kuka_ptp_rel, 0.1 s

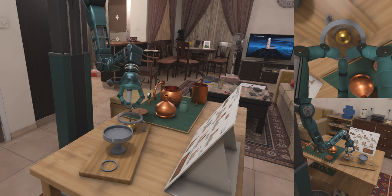R joints 22 12 103 -26 -85 -142, 437 -181 127, -1 -1 -100, -42 91 -1, 14, tips 0 -15 136, 13 8 137, -13 8 137. Torso joints 717. Base. Camera 859 -863 453, -42 84 -33, 89 46 4

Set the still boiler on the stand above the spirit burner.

PTP_REL {A1 -0.01, A2 0.07, A3 0.06, A4 0.00, A5 -0.13, A6 -0.06}
GRIP(13.5)
